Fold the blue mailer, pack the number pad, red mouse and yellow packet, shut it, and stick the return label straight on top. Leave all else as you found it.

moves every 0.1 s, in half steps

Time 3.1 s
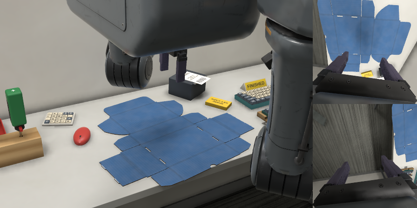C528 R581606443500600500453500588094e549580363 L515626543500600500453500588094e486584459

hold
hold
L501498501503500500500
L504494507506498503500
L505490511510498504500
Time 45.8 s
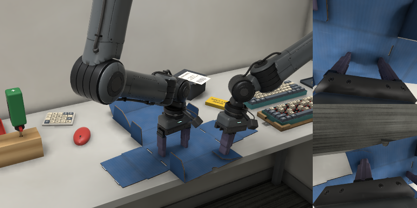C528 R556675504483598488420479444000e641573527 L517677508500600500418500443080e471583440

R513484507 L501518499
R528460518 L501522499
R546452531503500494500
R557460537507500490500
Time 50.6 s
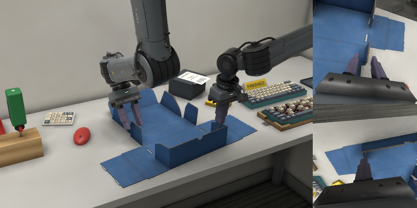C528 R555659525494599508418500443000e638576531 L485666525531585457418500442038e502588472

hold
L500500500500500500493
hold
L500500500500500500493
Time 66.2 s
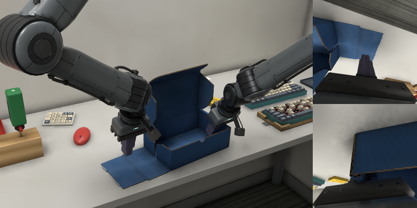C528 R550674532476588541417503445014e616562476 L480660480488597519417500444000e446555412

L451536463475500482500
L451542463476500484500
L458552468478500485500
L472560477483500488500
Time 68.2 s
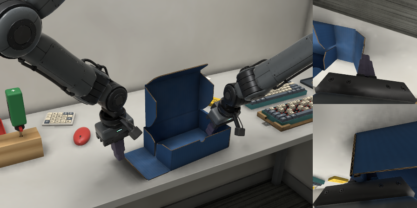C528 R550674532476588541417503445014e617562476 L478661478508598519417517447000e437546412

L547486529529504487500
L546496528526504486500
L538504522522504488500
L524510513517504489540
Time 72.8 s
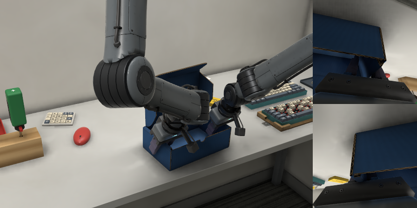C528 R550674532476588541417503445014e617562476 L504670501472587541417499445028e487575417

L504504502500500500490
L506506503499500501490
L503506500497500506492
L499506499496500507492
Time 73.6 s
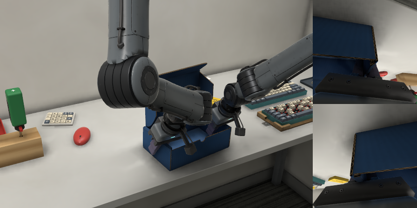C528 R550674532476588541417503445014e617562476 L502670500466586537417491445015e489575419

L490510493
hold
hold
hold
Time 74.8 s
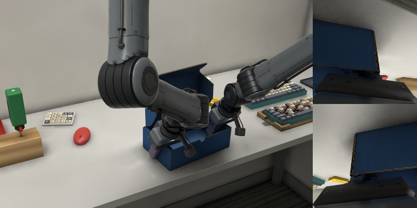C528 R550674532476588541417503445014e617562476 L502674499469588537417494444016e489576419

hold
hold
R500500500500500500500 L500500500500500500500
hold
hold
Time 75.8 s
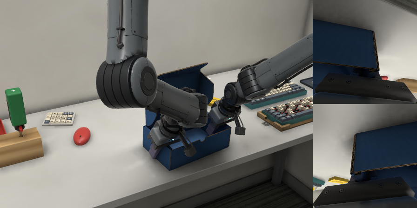C528 R550674532475588540416502445014e617562476 L502674499471588537417496444015e488575418

hold
R500502500501500499522 L500502500499500501521
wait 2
L500500500
hold
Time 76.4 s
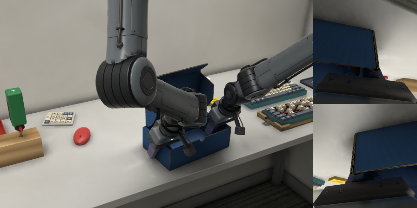C528 R550674532476588540416502445031e617562476 L502673500471588536417496444033e488575418

hold
R501502499500500500500
hold
R507482490504498502500 L504486490503502506500
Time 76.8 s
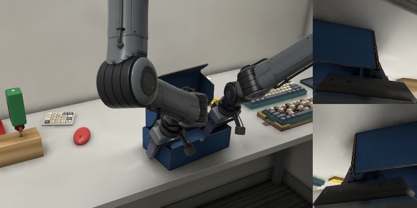C528 R550673532475588540417502445036e617562476 L502673499470588536417495444036e488575418

R519450474 L512456475506502503500
R531424460499500501500 L524428461504502496500
R529412458e557434476 L528412460502500493500
R542422466497498500539e587446511 L509420458502492493540
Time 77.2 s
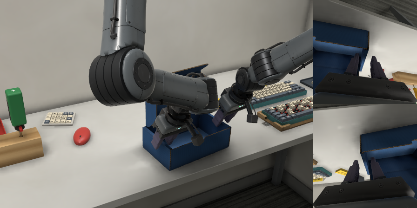C528 R556656524474588540417501444036e626550470 L507657491473588538417499444036e487569409

R571446471494494497500e613460549 L476444446499480493540
R578470500493488496500e620484591 L441468441497468491540
R561488550492484494500e607514627 L415486451496458490540
R533498590493482493500e584536649 L400496482496454490540
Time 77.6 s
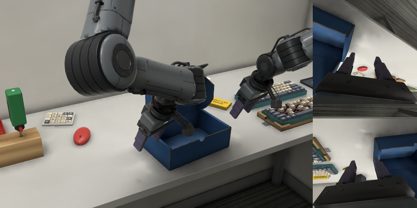C528 R571650528474591532423501436060e651546489 L493651480471591529435503424065e478560401

R512500608493484493500e553540643 L399500519495454491536
R500500610493486493500e531530617 L401500542495456491500
R497502610493486493500 L407500553496458490500
R495502607493486493500 L410500556495462491500
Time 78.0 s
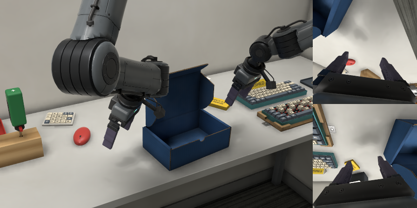C528 R571651552476594525431501428075e659553516 L471651489470594515463503407094e472562405

R495502607494486494500 L412500562496464493500
R495506607494486494500 L418504567497470494500
R492512604492484494500 L425506572497476494500
R489520602492484494500 L430506580497482494500
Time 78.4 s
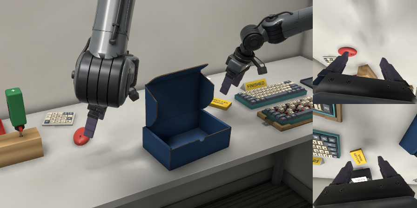C528 R570652576478596518439501421075e657559533 L454651505472596506484502401094e477572415

R485530600493486493500 L437508588499486496500
R484526573493490496500 L441508589499490499500
R491512531496494498500 L441508589499490499500
R499504501 L441510589499490499500
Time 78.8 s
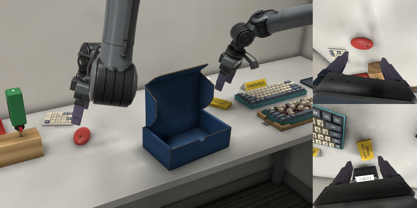C528 R567656589480597514444500417075e648568543 L440653525474596503493501400094e479584436

R502502496 L444510589500492497500
L440508591501490499500
L440508591499490499500
L441508589499490499500
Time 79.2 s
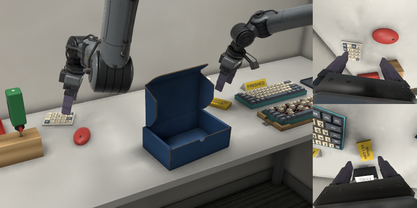C528 R567657589480597514444500417075e648568543 L427656545475597500501500400094e475588460

L441508589500490497500
L457506568
L481502532500498500500
hold
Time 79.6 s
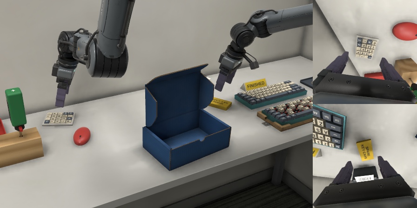C528 R567656589480597514444500417075e648568543 L419657557476597498505499400094e471587478

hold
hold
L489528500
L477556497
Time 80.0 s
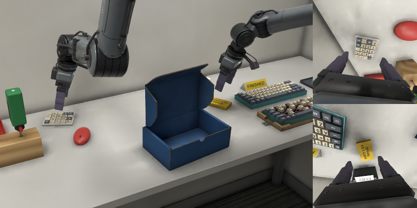C528 R567657589480597514444500417075e648568543 L418661556476597498505499400094e471586479

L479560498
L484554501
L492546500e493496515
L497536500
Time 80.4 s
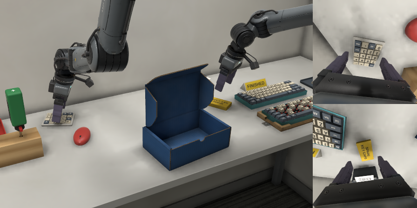C528 R567657589480597514444500417075e648568543 L415672556476597498505500400094e471585485

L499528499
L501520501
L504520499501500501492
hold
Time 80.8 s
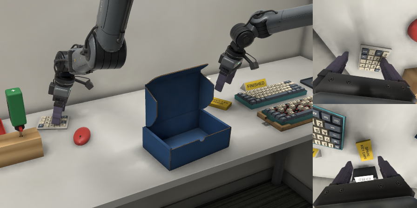C528 R567657589480597513444500417075e648568543 L414674556476597496505497400094e470584487

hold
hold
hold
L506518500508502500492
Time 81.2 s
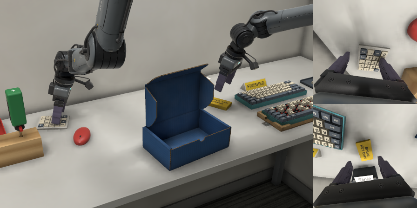C528 R567657589480597513444500417075e648568543 L414674556476597495505497400081e469584487

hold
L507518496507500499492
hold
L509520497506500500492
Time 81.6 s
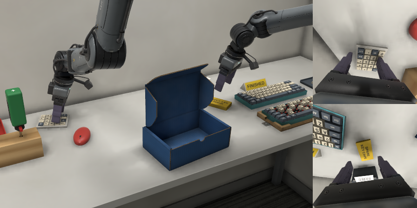C528 R567657589480597514444500417075e648568543 L414674556476597497505498400066e469584487

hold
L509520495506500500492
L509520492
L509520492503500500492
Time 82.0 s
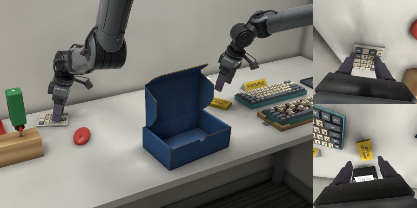C528 R567657589480597514444500417075e648568543 L414674557476597498505499400059e470585487

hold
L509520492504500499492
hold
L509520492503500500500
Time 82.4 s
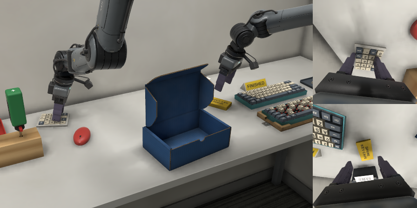C528 R567657589480597514444500417075e648568543 L414674557476597498505499400055e470585487

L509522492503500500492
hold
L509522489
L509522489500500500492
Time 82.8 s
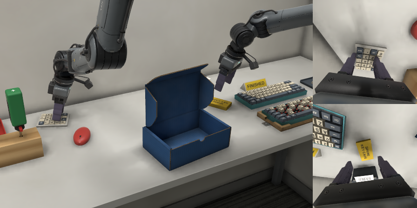C528 R567657589480597514444500417075e648568543 L414673557476597498505499400048e470585487

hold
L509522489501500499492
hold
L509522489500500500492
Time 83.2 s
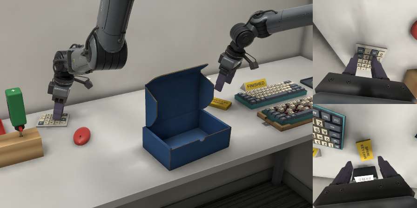C528 R567657589480597514444500417075e648568543 L414673557476597499505500400035e470585487

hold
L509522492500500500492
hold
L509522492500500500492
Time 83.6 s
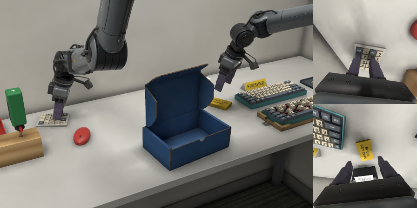C528 R567657589480597514444500417075e648568543 L414673557476597499505500400024e470585486

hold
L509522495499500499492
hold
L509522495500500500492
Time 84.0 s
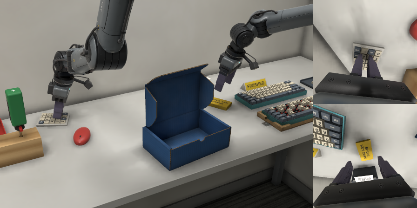C528 R567657589480597514444500417075e648568543 L414673557476597499505500400013e470585486

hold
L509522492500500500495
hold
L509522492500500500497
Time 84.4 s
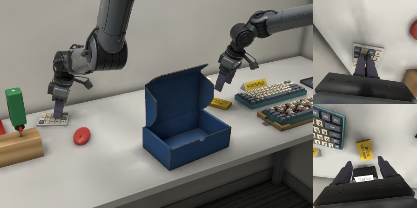C528 R567657589480597514444500417075e648568543 L414673557476597499505500400004e470585486

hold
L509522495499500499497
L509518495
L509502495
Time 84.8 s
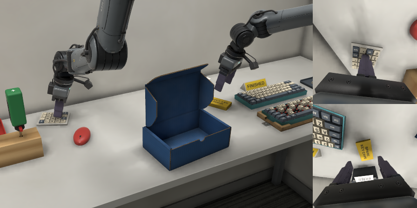C528 R567657589480597514444500417075e648568543 L414673556476597499505500400000e470585486

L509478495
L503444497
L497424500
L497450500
